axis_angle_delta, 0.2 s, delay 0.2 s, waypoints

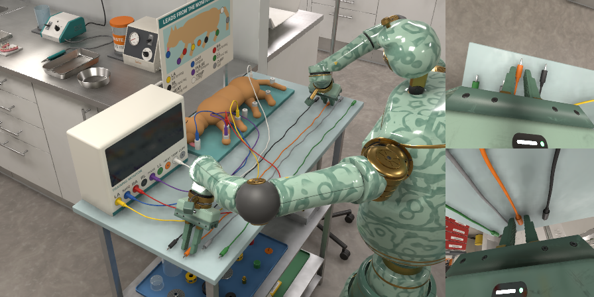R 461 -435 16, 0 -57 -82, 100 -1 1, 19. L 461 466 17, -1 47 -88, 100 0 -2, 18. Base. Camera -141 1184 1003, 46 -67 -58, -83 -55 -2

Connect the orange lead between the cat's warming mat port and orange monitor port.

right position: 0.0 0.0 0.0; rotation: 0.75 -0.65 0.13 0.1; gripper: 1.9
left position: 0.0 0.0 -0.1; rotation: 0.41 0.12 -0.90 0.5
base: 0.0 0.0 0.0
